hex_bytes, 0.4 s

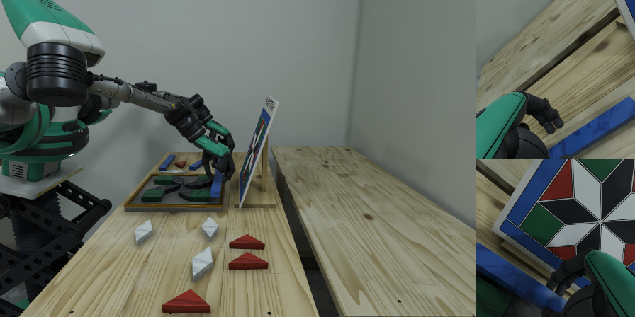R -59 300 851, 0 100 0, 100 0 0, 20, tips 15 30 124, 24 65 125, 6 65 125, -10 43 56, -22 42 51. L -69 310 1169, -1 100 0, -100 -1 0, 35, tips 15 -22 124, 24 -72 125, 7 -72 125, -10 -40 66, -22 -39 60. Base. Camera 1155, 0 27 96, 100 0 0

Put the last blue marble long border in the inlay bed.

7F27FC8227E287C7E4F118008008008008008008008008008008008008008008007D1807874800800800A25800800800800800800800800800800800800800800800800800800
